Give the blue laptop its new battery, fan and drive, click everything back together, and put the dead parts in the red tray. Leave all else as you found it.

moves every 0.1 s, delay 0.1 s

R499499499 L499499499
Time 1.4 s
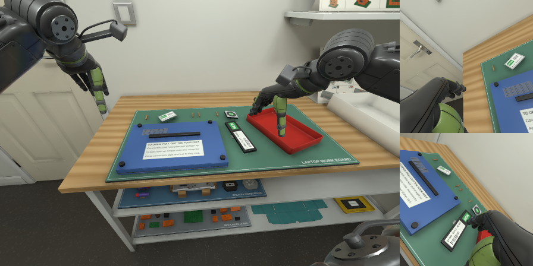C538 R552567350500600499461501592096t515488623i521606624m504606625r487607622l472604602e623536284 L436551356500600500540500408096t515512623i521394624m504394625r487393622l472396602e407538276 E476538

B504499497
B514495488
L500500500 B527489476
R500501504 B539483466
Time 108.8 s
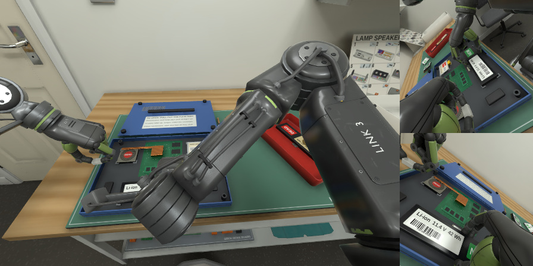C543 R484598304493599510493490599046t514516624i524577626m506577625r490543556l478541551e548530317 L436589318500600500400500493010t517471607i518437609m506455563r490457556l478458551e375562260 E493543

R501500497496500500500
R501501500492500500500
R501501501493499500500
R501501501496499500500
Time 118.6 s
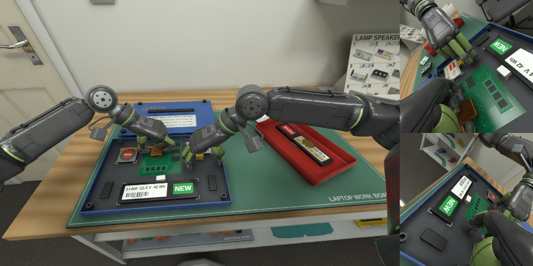C543 R507600323503600501400503493061t515509624i524585625m506585625r490540566l478539560e602550307 L469602338500600501400500493022t517479607i517428607m506456574r490460566l479461560e395570287 E493543

Rm500503501 Lt500494498i501508497m500500498r500500499l500500499
Ri499502500 Lt501483494i503516492m500500497r500500497l501500497
Ri499502501 Lt503475490i505522486m500500497
Li505522487m500500497r500500497l501499497
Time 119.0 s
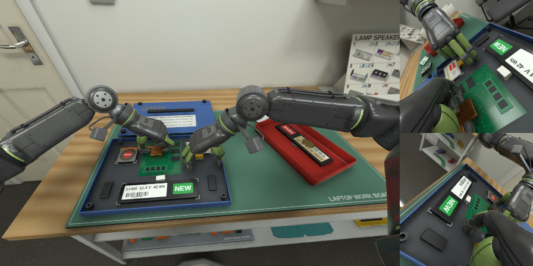C543 R507600323502600501400502493061t515509624i524585625m506585625r490540566l478539560e603550307 L469602338500600501400500493019t516478606i517431608m506456573r490460565l479461558e395570287 E493543

L499499500t503474489i505525486m500500497r500500497l501499497
Ri499503501m501503502 L499497500m500500497r500500497
L499495501500499499500m500500497r500500497l500500498
Rm501504501 L500493500
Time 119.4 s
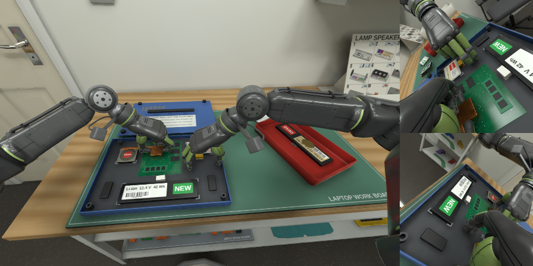C543 R507600323501600501400501493061t515509624i524585626m506585625r490540566l478539560e603550307 L469602338500600501400500493019t517477607i517431608m506456569r490460561l479460555e395569287 E493543

Ri499503500 L500490500t502474487i504525484m500500497r500499497l500500498
L500487500
L501485500m500500497l500499498
Ri499503500 L500491500
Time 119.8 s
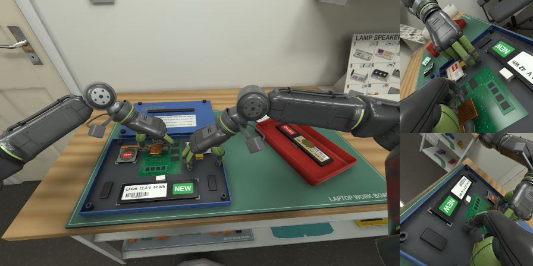C543 R507600323501600501400501493061t515509624i524585626m506585625r490540566l478539560e603550307 L469599338501600501400501492018t517477608i519431609m506456565r490459558l479460552e395568287 E493543

L500492501t503474487m500499498r499499499l500499499
L500495501
hold
Rm500504501 Lr500498499l500499500
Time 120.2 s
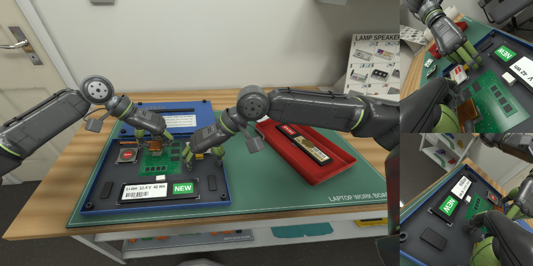C543 R507600323501600501400501493061t515509624i524585625m506585625r490540566l478539560e603550307 L470596338501600501400501493019t516477608i519431609m506455563r490459557l478459551e395567288 E493543

hold
Ri499504500
Rm501505502
L499500501
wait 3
R500504499i498504500 L499498500t503478490i502522487
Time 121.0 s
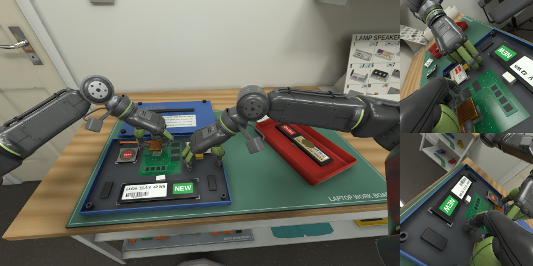C543 R507600323502600501400502493061t515509624i524585625m506585625r490540566l478539560e603550307 L469596339501600501400501493019t516477608i519431609m506455563r490457556l478458551e395567288 E493543

R499498499 L498496499t503482492i501518490
R499493499i499501500 L498493499t502485493i499516491
R499490498i501497500 L499491498t502487494i498514492
R500491498m500499499 L500493498t501488495i502513494
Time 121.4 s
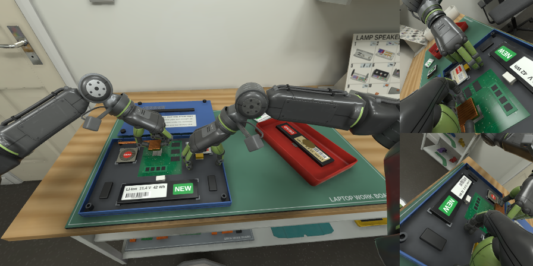C543 R507598323504600500400504493065t515509624i522589625m507589627r490540566l478539560e602549307 L469595338501600500400501493019t518477608i517431609m506455563r490457556l478458551e395566287 E493543

Rm499496498 Lt500489496i502512495
Ri501499500 Li502511495
Lt500490496
Li502510496
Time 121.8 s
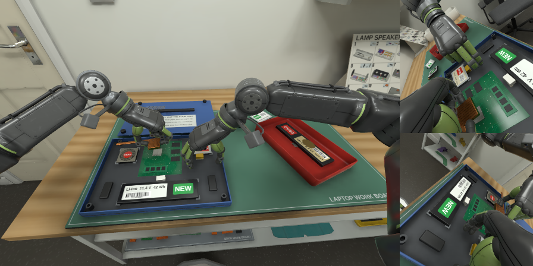C543 R507596323505600501400505493063t515509624i523586625m507587625r490540566l478539560e602548307 L469593338501600500400501493019t519477607i517431608m506455563r490457556l478458551e395566287 E493543

Lt500491496
L501498499
hold
hold
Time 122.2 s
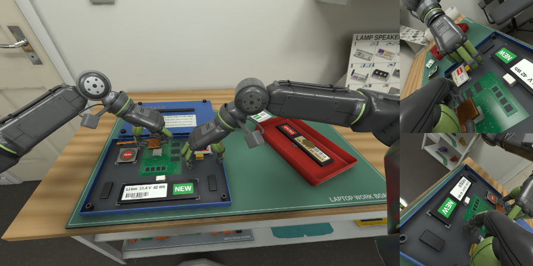C543 R507596323506600501400506493062t515509624i524585625m506586625r490540566l478539560e602548307 L469593338501600500400501493019t518477607i517431608m506455563r490457556l478458551e395566287 E493543

Lt499491497
hold
hold
R496493500t500498500i500501500m500501500 L497492498
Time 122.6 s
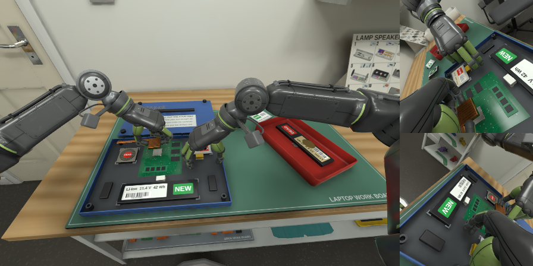C543 R507596323505600501400506493062t515509624i524585625m506586625r490540566l478539560e602548307 L469593338501600500400501493019t518477607i517431608m506455563r490457556l478458551e395566287 E493543

R489488501 L492486497
R476490503 L478487494e488491490
R463495506500500501500e467493517 L464493491500501500500
R452498507 L453497489
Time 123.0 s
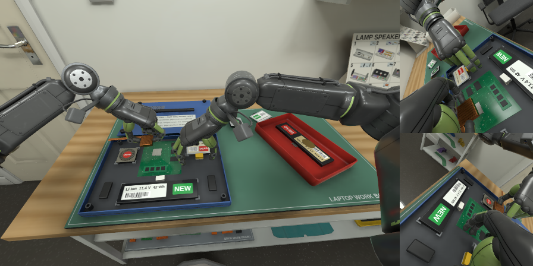C543 R500593324505600500400505493064t515507624i524586625m506587625r490540566l478539560e596546310 L462589336500600501400500493019t517477607i517431608m506455563r490457556l478458551e392563285 E493543

R448499508500500501500 L448499489
R446500508500500502500 L447500488
R447499509e449501512 L448499488
R448500508500500502500e449500508 L449499488
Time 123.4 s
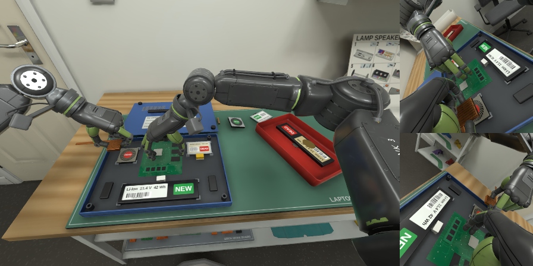C543 R477593328504600500400504493065t515507624i524586625m506587625r490540566l478539560e577545318 L440589332501600501400501493019t517477607i517431608m506455563r490457556l478458551e383563273 E493543

R449500508500500502500e450501504 L449499489
R453500508501500502500e453504501 L454498490
R460500507501500502500e458505499 L461498491
R471499505e471503497 L472499493500500501500
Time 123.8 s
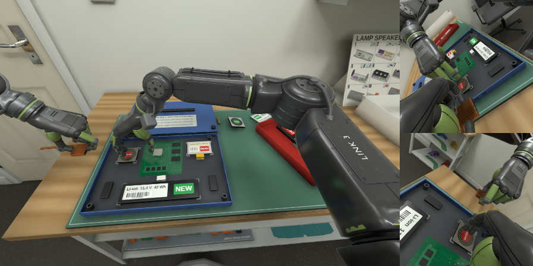C543 R455594332502600500400502493065t515507624i524586625m506587625r490540566l478539560e555545321 L419589327501600501400501493019t517477607i517431608m506455563r490457556l478458551e377562262 E493543

R482499503 L482499496
R492499501 L492498497
R499499500500500501500 L499498499
hold
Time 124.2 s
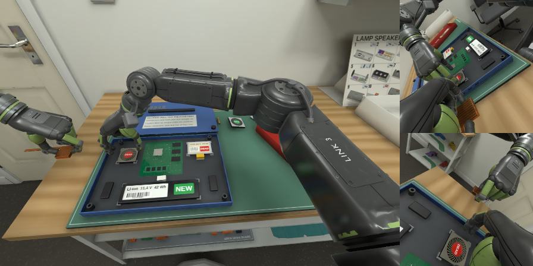C543 R448594333501600500400501493065t515507624i524586625m506587625r490540566l478539560e545547320 L411589326501600501400501493019t517477607i517431608m506455563r490457556l478458551e375562258 E493543

hold
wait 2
R501498499
R502498499
hold
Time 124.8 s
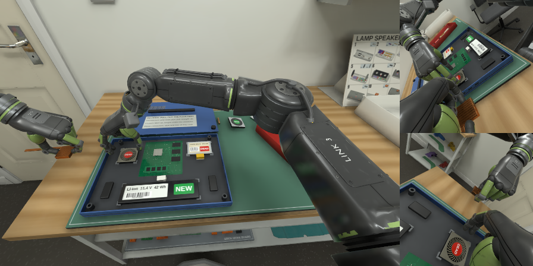C543 R448594333501600500400501493065t515507624i524586625m506587625r490540566l478539560e545547320 L411589326500600501400500493019t517477607i517431608m506455563r490457556l478458551e375562258 E493543

hold
hold
R501506499
R501513499501500500500
R501515499
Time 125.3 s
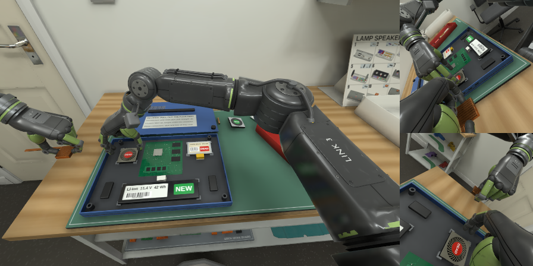C543 R448595333501600500400501493065t515507624i524586625m506587625r490540566l478539560e546547320 L411589326500600501400500493019t517477607i517431608m506455563r490457556l478458551e375562258 E493543

R501512499
R501507499
hold
Rt500500501
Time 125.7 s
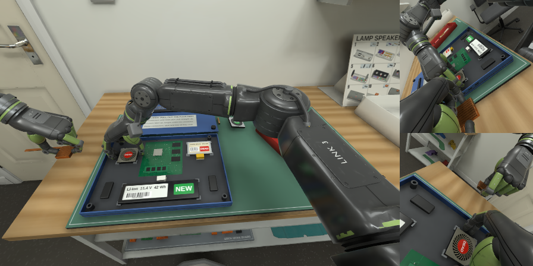C543 R448600333501600501400501493065t515507624i524586625m506587625r490540566l478539560e546550320 L411589326500600501400500493019t517477607i517431608m506455563r490457556l478458551e375562258 E493543

hold
Rt500506500i500495500m500495500
Rt500505500
Ri500495500m500495500 Lt499491496
Rt500505500i500495500m500495500
Ri500495500m500495500
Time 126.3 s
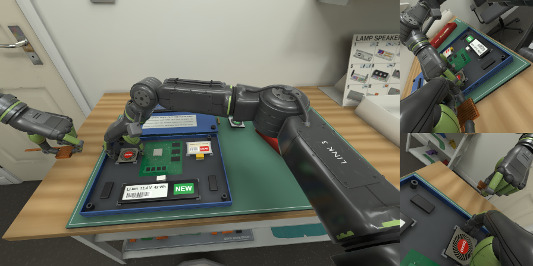C543 R448600333501600501400501493060t515508624i524582625m506582625r490540566l478539560e545550320 L411589326500600501400500493019t517477607i517431608m506455563r490457556l478458551e375562258 E493543

Ri499500500m500501500
Rt500506500i500501500
hold
Rt500506500
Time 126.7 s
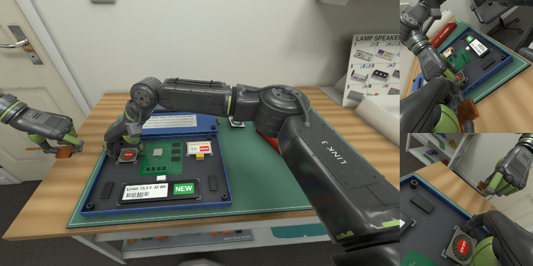C543 R448600333501600501400501493058t515509624i524581625m506582625r490540566l478539560e545550320 L411589326500600501400500493019t516477607i517431608m506455563r490457556l478458551e375562258 E493543

Ri500497500m500498500
Rt501510500i499495500m500495500r500500498l501501498
Rt501512499i499493499m500493499r500500497l501501497
hold
